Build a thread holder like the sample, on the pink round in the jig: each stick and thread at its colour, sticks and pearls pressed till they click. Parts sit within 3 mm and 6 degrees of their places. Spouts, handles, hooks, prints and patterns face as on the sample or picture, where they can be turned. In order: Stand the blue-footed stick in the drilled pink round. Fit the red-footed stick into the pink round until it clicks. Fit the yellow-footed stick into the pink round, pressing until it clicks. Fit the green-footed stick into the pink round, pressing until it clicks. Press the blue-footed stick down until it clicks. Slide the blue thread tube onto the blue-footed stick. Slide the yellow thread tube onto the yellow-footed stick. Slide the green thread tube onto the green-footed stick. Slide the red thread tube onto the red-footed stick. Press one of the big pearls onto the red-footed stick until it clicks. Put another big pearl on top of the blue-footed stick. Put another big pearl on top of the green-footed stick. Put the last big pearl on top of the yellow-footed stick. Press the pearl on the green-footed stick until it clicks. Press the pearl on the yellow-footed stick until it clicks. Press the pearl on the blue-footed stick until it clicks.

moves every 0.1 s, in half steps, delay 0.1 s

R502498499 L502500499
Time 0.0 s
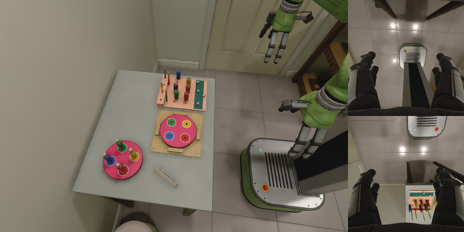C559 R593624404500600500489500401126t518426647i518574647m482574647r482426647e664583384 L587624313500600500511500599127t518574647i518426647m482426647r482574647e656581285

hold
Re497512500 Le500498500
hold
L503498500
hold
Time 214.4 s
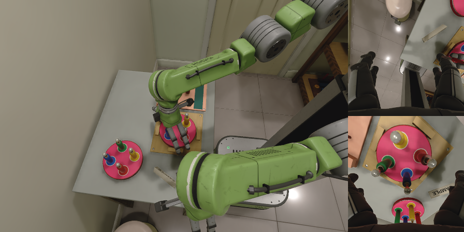C559 R493658330501600500547500412126t518401628i518602629m482601629r482398629e564585365 L512634266501600500473500596127t518574647i518426647m482426647r482574647e585587285

R490560493
R500552500
R504538502
R501524502
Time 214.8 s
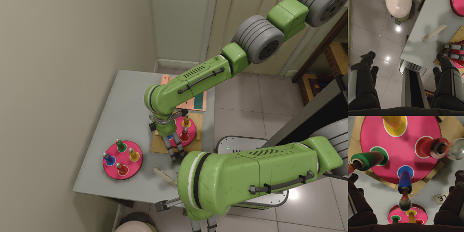C559 R491670328501600500547500412126t518401628i518602629m482601629r482398629e557583361 L513634266501600500473500596127t518574647i518426647m482426647r482574647e585587285

R501518502
R505518504
R508516504
R509520506
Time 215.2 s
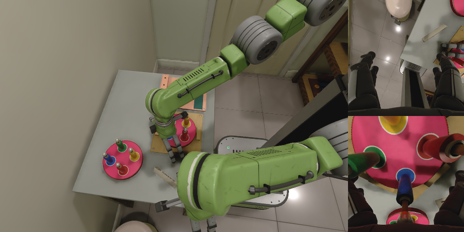C559 R491674328500600500547500412126t518401628i518602629m482601629r482398629e556583360 L513634266501600500473500596127t518574647i518426647m482426647r482574647e585587285

R513526508
R515534511
R516540513
R518544512
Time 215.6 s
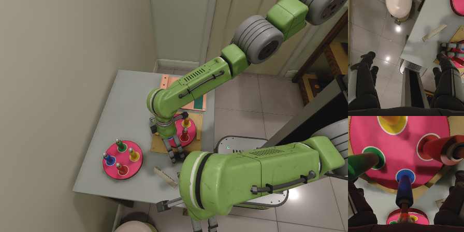C559 R491674328499600500547500412126t518401628i518602629m482601629r482398629e555583360 L513633266500600500473500596127t518574647i518426647m482426647r482574647e585587285

R518546512
hold
hold
hold
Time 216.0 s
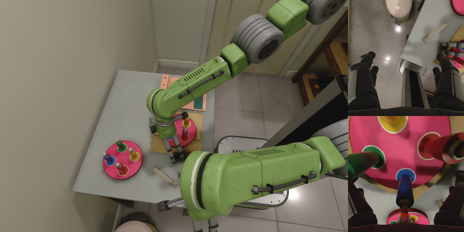C559 R491674328499600500547500412126t518401628i518602629m482601629r482398629e554582360 L513633266500600500473500596127t518574647i518426647m482426647r482574647e585587285

R518538512
R517530510
R513524508
R509516506
R507508503
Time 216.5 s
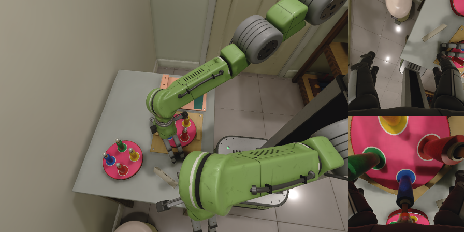C559 R491674329500600500547500412126t518401628i518602629m482601629r482398629e555583360 L513634266501600500473500596127t518574647i518426647m482426647r482574647e585587285

R506500501
R504494502
R503486500
R503464500
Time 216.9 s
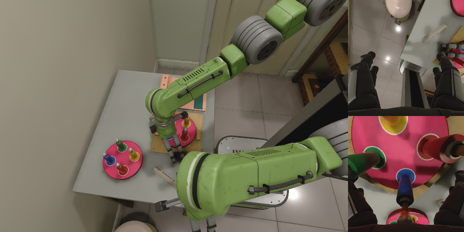C559 R491673328500600500547500412126t518401628i518602629m482601629r482398629e556583360 L512634266501600500473500596127t518574647i518426647m482426647r482574647e585587285

R503440500
R504422502e516500508
R504412502
R506410505504500492500
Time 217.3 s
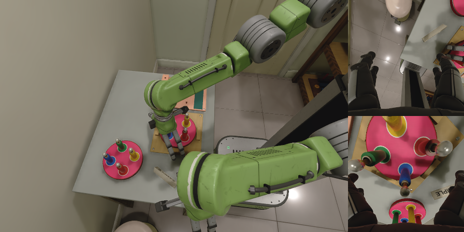C559 R491660328499600500547500412126t518401628i518602629m482601629r482398629e560583362 L513634266501600500473500596127t518574647i518426647m482426647r482574647e585587285

R513416511508500484500
R531432522512500479500
R550452536513500476500
R554474538513500476500
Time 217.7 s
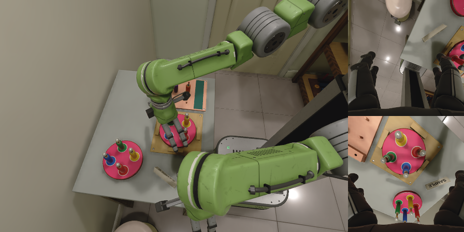C559 R496644331510599506547501412126t518401628i518602629m482601629r482398629e559576362 L512634266501600500473500596127t518574647i518426647m482426647r482574647e585587285

R545488532509500479500
R527496520507500485500
hold
hold
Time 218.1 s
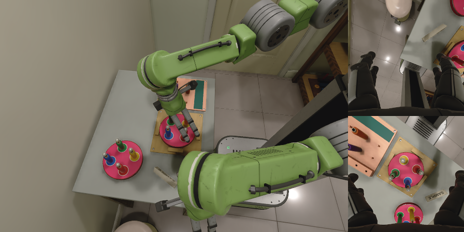C559 R503642337521597511547500412126t518401628i518602629m482601629r482398629e560574363 L513633266501600500473500596127t518574647i518426647m482426647r482574647e585587285

hold
R511498505495504511500
R523496508489508523500
R533494511485508528500
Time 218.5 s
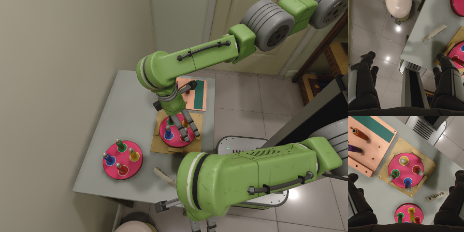C559 R503642337519598510546500411126t518401628i518602629m482601629r482398629e561575364 L512634266501600500473500596127t518574647i518426647m482426647r482574647e585587285

R538490512486508529500
R538492512485510530500
R537494511486510532500
R539496509486510532500
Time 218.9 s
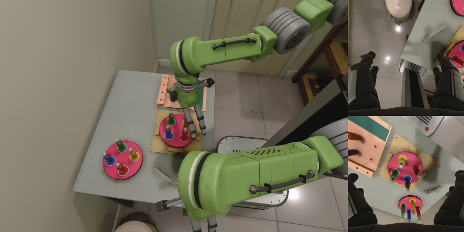C559 R510640338498600499540500408126t518401628i518602629m482601629r482398629e580585372 L513633266501600500473500596127t518574647i518426647m482426647r482574647e585587285

R540494511487510534500
R541494513487510534500
R540494511488510535500
R539496509490510534500
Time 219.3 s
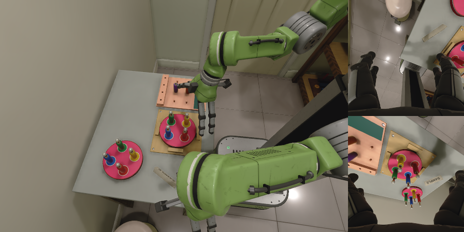C559 R517639340473596491533500406126t518401628i518602629m482601629r482398629e601593382 L512634266501600500473500596127t518574647i518426647m482426647r482574647e585587285

R536496509490510531500
R529498506491510529500
R521498505492508527500
R512498504496504518500
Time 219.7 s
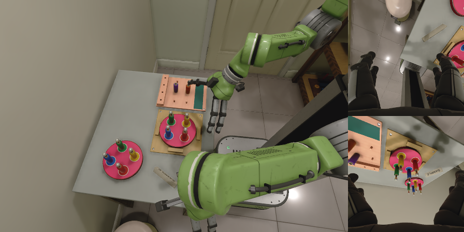C559 R523637342450586487525500403126t518401628i518602629m482601629r482398629e618596392 L513634266501600500473500596127t518574647i518426647m482426647r482574647e585587285

hold
hold
hold
hold
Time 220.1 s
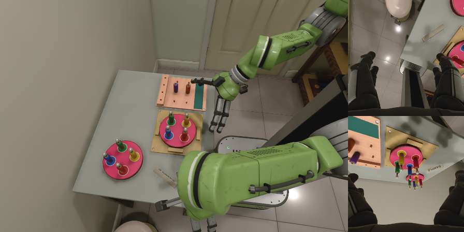C559 R524637342444581486524500403126t518401628i518602629m482601629r482398629e622597395 L513634266501600500473500596127t518574647i518426647m482426647r482574647e585587285

hold
hold
hold
hold
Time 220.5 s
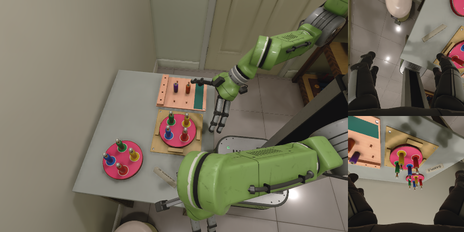C559 R524637342444581486524500403126t518401628i518602629m482601629r482398629e622597395 L513634266501600500473500596127t518574647i518426647m482426647r482574647e585587285

hold
hold
hold
hold
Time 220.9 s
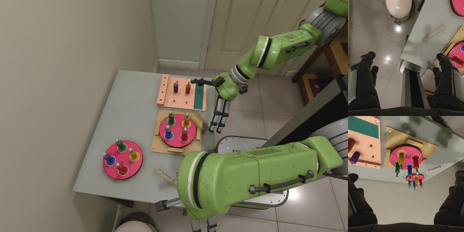C559 R524637342444581486524500403126t518401628i518602629m482601629r482398629e622597395 L513634266501600500473500596127t518574647i518426647m482426647r482574647e585587285

done
